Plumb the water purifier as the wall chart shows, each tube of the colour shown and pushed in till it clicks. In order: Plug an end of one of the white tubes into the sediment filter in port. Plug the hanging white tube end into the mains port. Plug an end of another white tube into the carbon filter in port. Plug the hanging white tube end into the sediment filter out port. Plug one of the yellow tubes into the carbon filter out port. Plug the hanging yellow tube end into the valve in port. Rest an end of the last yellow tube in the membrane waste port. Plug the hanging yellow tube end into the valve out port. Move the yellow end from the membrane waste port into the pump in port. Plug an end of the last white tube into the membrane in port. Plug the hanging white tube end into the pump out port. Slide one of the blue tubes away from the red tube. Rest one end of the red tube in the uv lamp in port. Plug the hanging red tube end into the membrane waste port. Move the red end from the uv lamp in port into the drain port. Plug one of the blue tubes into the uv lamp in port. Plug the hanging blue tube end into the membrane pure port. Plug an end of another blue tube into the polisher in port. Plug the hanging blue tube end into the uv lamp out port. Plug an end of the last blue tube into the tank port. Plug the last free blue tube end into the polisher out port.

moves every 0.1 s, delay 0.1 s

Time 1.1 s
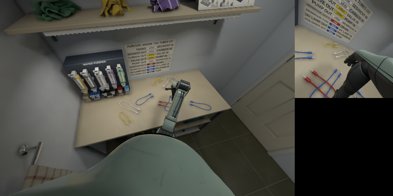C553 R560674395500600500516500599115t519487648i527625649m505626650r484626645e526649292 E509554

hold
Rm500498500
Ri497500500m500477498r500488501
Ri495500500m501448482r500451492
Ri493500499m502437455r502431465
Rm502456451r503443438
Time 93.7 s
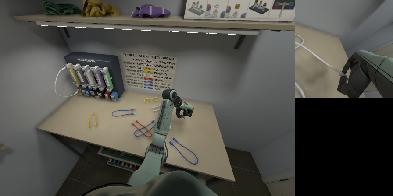C543 R570650368514596477594494532003t523537629i526563631m508554575r487552567e513644299 E449543

R478446511500484495500t501507496
R477446510501484495500t501509495i503487491
R476447509501483495500t500510495i503486491
R473448509501482494500
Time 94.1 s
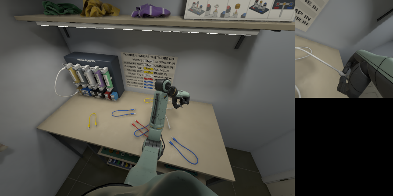C543 R560626373527595484583486555003t523537629i525563631m508554575r486552568e509639306 E449543

R470451509501480494500
R466455508501477494500i503486490
R462464507501474494500
R458474506500472494500
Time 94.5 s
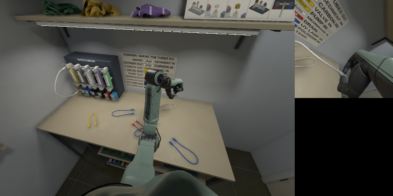C543 R547605377540592496558478578003t523537629i525563631m508554575r486552568e504633312 E449543

R456486504500471494500
R455496502500471494500
R454504500500470494500
R454509499499470495500
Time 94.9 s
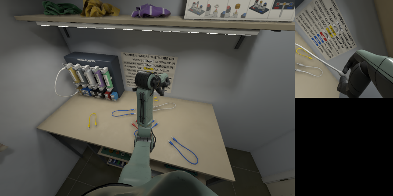C543 R527599380547587516516474595003t523537629i525563631m508554575r486552568e498635312 E449543

R456513497499471495500
R460514495500473495500
R469512495500480497500
R480508496500487499500
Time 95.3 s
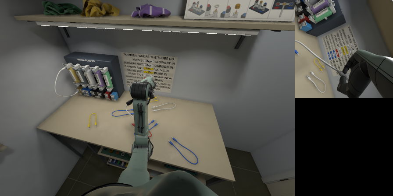C543 R509603379545582535474475593003t523537629i525563631m508554575r486552568e495642305 E449543

R491505498
R498502500500498501500
Rt499505497i502489492r500500499
R501500500499500501500t499502499i502492495
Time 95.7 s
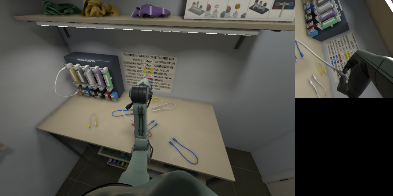C543 R505605379542582539465475590003t523537629i525563631m508554575r486552568e494644302 E449543

hold
R500500500
hold
hold
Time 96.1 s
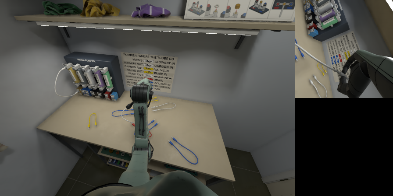C543 R505605379542582538466475591003t522536630i527563631m508554575r487552567e495644302 E449543

hold
B499500502
B494500511
B487500524
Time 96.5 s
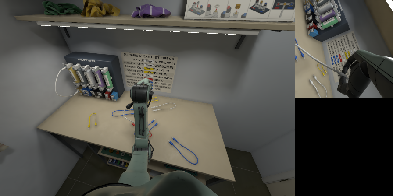C543 R505605379542582538466475591003t522536630i526563631m508554575r487552567e495644302 E449543

R500499498 B480499536
B475499546
R499499499 B472499552
B470498556
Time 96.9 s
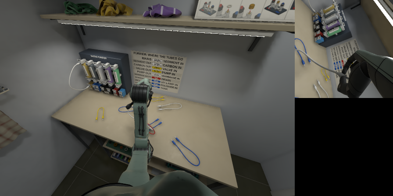C543 R505605379542582538466475591003t523536630i526563631m508554575r487552567e495644304 E449543

B469498557
B470499553
B474499547
B478499541
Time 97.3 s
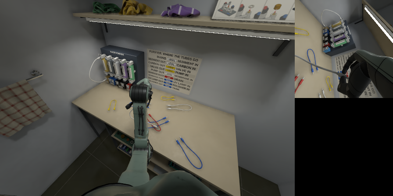C543 R504605379542582538466475591003t523536630i526563631m508554575r487552567e494644304 E449543

B484499530
B491500517
R501500500 B499500506
B507500502
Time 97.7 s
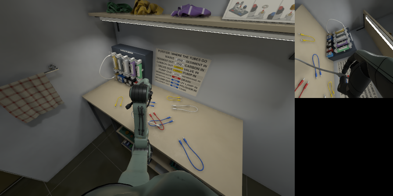C543 R504605379542582538466475591003t523536630i526563631m508554575r487552567e494644303 E449543

B516500504
B525500507
B533500510
B540500512
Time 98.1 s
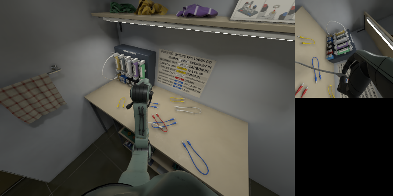C543 R505605379541583538466475591003t523536630i526563631m508554575r487552567e496644301 E449543

B547500514
B552501515
B556501517
B559501516
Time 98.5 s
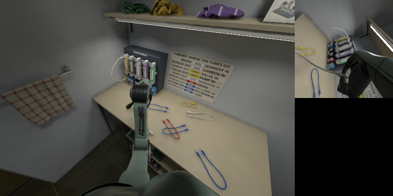C543 R505605378541583538466475591003t523536630i526563631m508554575r487552567e497644300 E449543

R500500500 B561501515
B560501516
R500500500 B558501516
Rt501503498i500493495 B555501515
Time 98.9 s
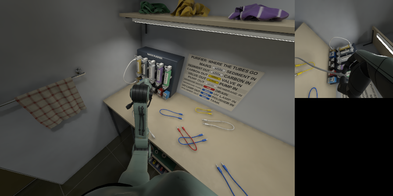C543 R505605378542583538466475591003t523536630i526563631m508554575r487552567e498644300 E449543

B550501513
B544500511
B538500509
B531500509
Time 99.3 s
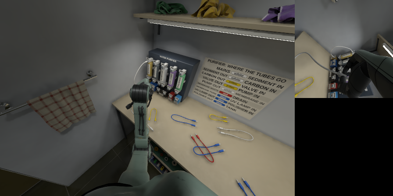C543 R505605378542582538466475591003t524536630i525563630m508554575r487552567e497644300 E449543

B522500507
B512500504
B505500500
B503500493
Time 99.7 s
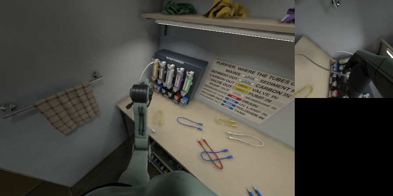C543 R505605378542582538466476591003t524537630i525563631m508554575r487552567e495644302 E449543

B506500482
B511500471
R499501502 B516499462
R500501501 B519499454
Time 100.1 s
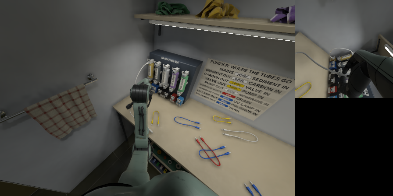C543 R505605379542582538466475591003t524537630i525563631m508554575r487552567e494644302 E449543

R501500500 B522499448
B524499444
Rt499502498 B525499440
R500500500 B526499438
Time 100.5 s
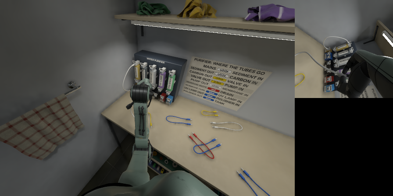C543 R505605379542582538466475591003t524537630i525563630m508554575r487552567e494644301 E449543

R501500500 B526499438
B525499440
B523499444
B520499451
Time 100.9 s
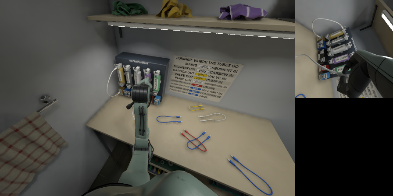C543 R505605379542583538466475591003t524537629i525563630m508554575r487552567e494644301 E449543

B517499458
B514499467
R499499499 B510499477
B505500488
